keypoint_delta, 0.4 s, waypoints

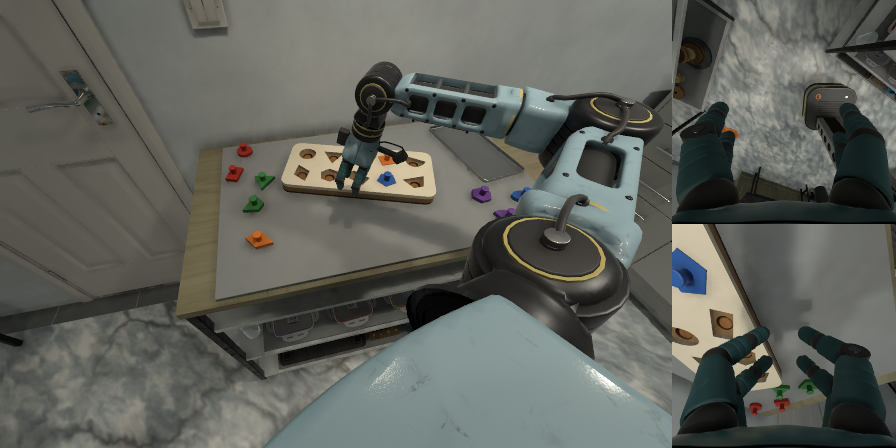R 37 424 468, -16 99 6, -37 0 -93, 29, tips 19 -22 131, 19 22 131, -19 22 131, -19 -21 131. L -532 300 -124, 0 100 0, 73 0 68, 112, tips 19 66 131, 19 -66 131, -19 -66 131, -19 66 131. Base. Head -43 51. Camera 546, 0 78 63, 100 0 0

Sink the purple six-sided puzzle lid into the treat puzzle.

R687500535497500501502500489t500500499i500500501m500500501r500498500 L501500500499499500499499500 B500500500
